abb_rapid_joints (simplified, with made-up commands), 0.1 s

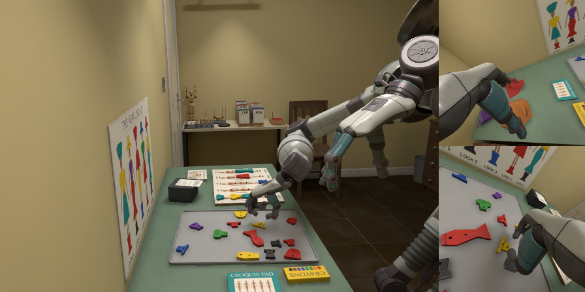R joints 78 40 -82 120 21 -101 104, 616 -109 36, 2 -1 -100, 86 -50 3, 17, tips 24 32 133, 26 84 135, 9 55 93. L joints 105 94 -59 141 70 -87 66, 499 417 402, 2 1 -100, -94 -35 -3, 119, tips 22 14 152, 30 -130 154, 6 -130 154. Torso joints 460. Base. Camera 783 1053 645, -1 -96 -26, -100 1 -2
T_ROB_R: MoveAbsJ [78.3,40.1,-81.7,120.5,20.9,-101.4,104.4], v10, fine, tool0;
T_ROB_R: g_MoveTo 16.8;
T_ROB_R: Set_thumb [24.4,32.3,133.1];
T_ROB_R: Set_index [25.6,84.3,134.8];
T_ROB_R: Set_middle [8.5,54.6,92.7];
T_ROB_L: MoveAbsJ [104.5,94.3,-59.5,140.7,70.5,-86.6,65.9], v10, fine, tool0;
T_ROB_L: g_MoveTo 119.0;
T_ROB_L: Set_thumb [21.6,13.6,151.9];
T_ROB_L: Set_index [29.9,-129.7,153.6];
T_ROB_L: Set_middle [5.8,-130.2,154.5];
Set_torso [460.1];
Set_base [0.0,0.0,0.0];

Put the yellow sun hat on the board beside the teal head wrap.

T_ROB_R: MoveAbsJ [77.3,38.4,-82.0,118.6,20.0,-102.6,105.9], v100, fine, tool0;
T_ROB_R: g_MoveTo 17.0;
T_ROB_R: Set_thumb [24.4,31.9,132.9];
T_ROB_R: Set_index [25.5,84.4,134.9];
T_ROB_R: Set_middle [8.5,54.7,92.8];
T_ROB_L: MoveAbsJ [104.5,94.3,-59.5,140.7,70.5,-86.5,65.9], v10, fine, tool0;
Set_base [-0.1,-0.1,0.0];
